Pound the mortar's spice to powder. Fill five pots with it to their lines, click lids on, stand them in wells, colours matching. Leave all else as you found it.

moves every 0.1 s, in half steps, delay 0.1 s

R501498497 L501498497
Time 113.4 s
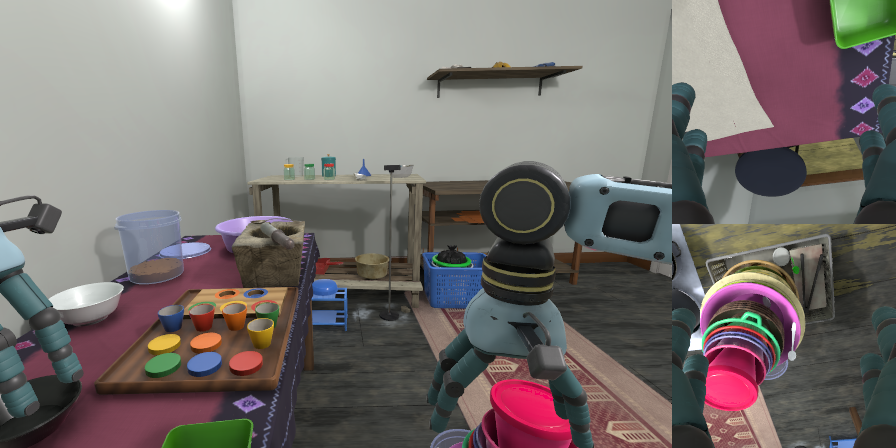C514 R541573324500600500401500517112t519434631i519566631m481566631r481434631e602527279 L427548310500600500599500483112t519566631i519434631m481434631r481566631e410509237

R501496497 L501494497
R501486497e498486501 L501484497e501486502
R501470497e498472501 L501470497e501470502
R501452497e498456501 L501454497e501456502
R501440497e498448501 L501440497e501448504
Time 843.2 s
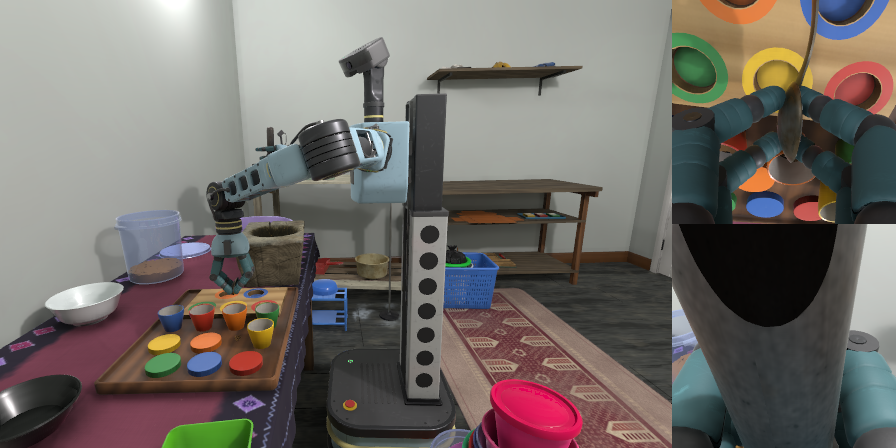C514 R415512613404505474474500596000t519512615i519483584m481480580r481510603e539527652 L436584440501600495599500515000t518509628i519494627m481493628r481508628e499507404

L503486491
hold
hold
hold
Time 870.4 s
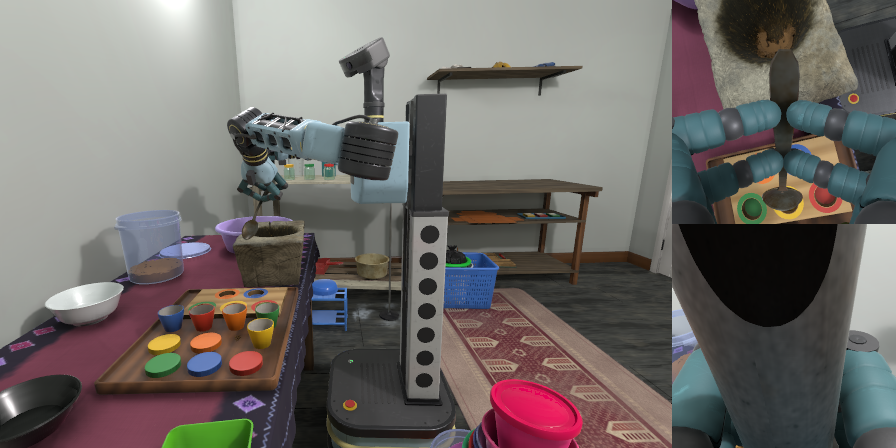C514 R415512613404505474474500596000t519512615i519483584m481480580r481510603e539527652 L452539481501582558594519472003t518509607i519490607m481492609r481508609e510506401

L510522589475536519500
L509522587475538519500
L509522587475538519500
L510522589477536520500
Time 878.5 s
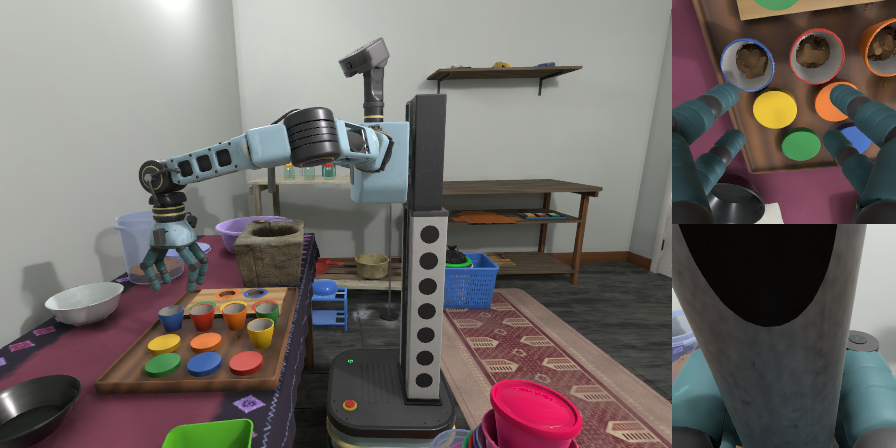C514 R415512613404505474474500596000t519512615i519483584m481480580r481510603e539527652 L414576414500600500600500492059t518538631i519463631m481463631r481537631e489503409

L481546428
hold
L499508484499496503500
L501500496
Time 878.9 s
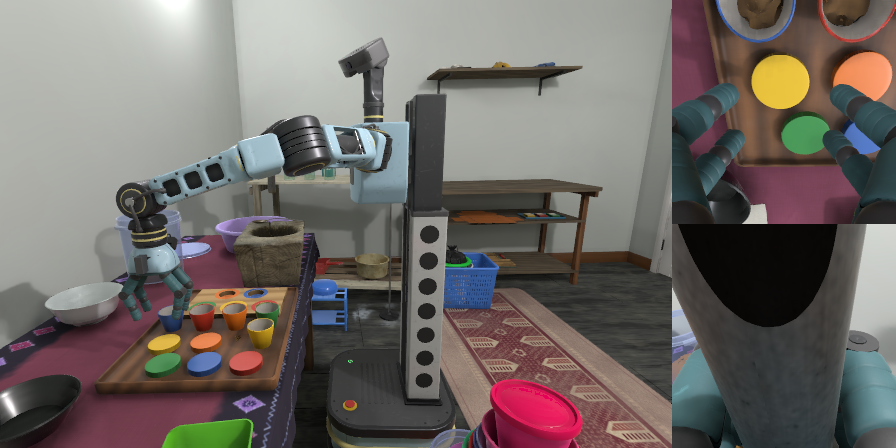C514 R415512613404505474474500596000t519512615i519483584m481480580r481510603e539527652 L411582405500600500600500500059t518538631i519463631m481463631r481537631e485505411

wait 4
L502498499
hold
hold
L502522499
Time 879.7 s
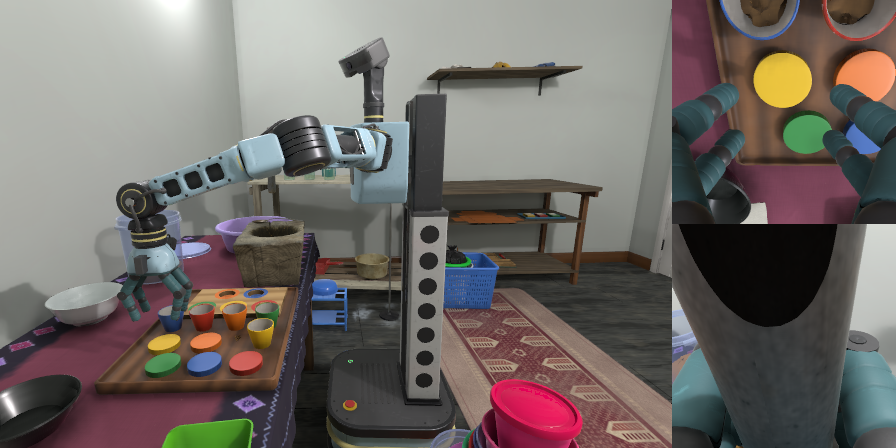C514 R415512613404505474474500596000t519512615i519483584m481480580r481510603e539527652 L411582405500600500600500501059t518538631i519463631m481463631r481537631e485505411

L502544499
L504562499
L504566499
L504566499
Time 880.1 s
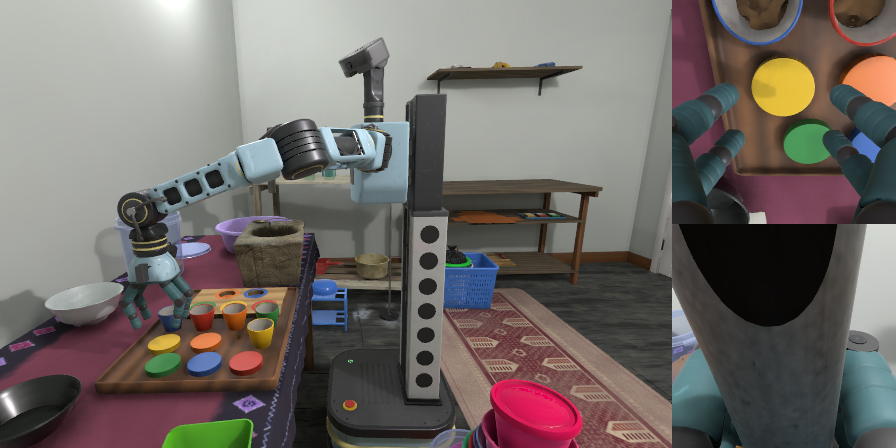C514 R415512613404505474474500596000t519512615i519483584m481480580r481510603e539527652 L411589405500600500600500501059t518538631i519463631m481463631r481537631e483508412

L502564499
L502546499500500500500
hold
hold
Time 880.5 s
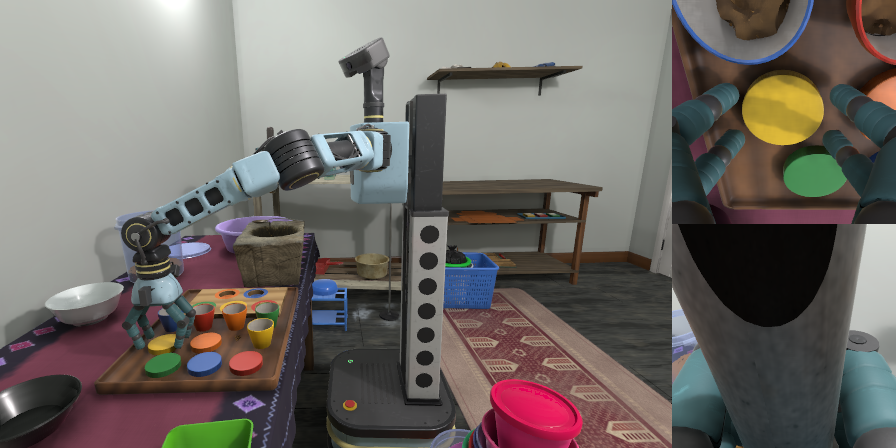C514 R415512613404505474474500596000t519512615i519483584m481480580r481510603e539527652 L410598405500600500600500501059t518538631i519463631m481463631r481537631e480512414

hold
hold
Lt500488500i500512500m500512500r500488500
hold
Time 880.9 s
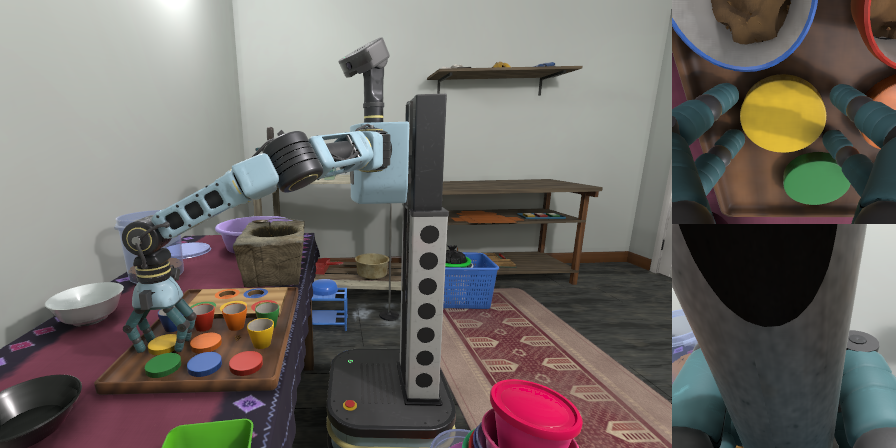C514 R415512613404505474474500596000t519512615i519483584m481480580r481510603e539527652 L410599405500600500600500501059t518537631i519463631m481463631r481537631e480512414

Lt500488500i500512500m500512500r500488500
Lt500499500i500502500m500501500r500498500
Lt500496499i500506499m500507499r500494499
Lt500493498i500512497m500512497r500489497
